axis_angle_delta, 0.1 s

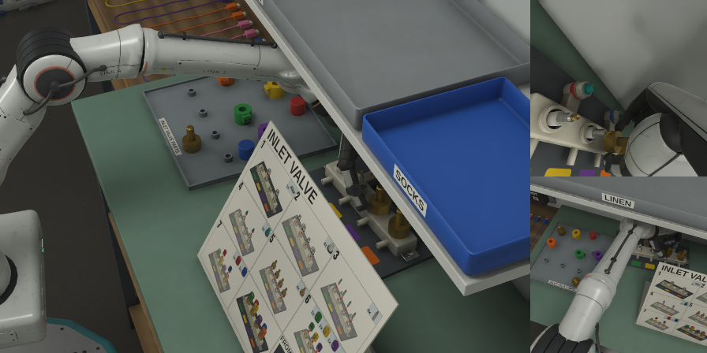R 822 -97 63, -5 -55 -84, 99 -12 1, 26, tips 21 33 176, 22 99 178, 10 62 95, -14 58 84, -31 57 76. Base. Camera 407 -1131 1130, 14 72 -68, 98 -22 -3

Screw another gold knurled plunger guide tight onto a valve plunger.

position: -0.2 0.1 0.1; rotation: -0.15 -0.01 0.99 17.7; gripper: 2.5; thumb: 0.1 0.2 0.0; index: 0.0 0.0 0.0; middle: -0.1 0.0 0.9; ring: 0.0 -0.1 0.7; little: 0.1 -0.1 0.4
base: 0.0 0.0 0.0
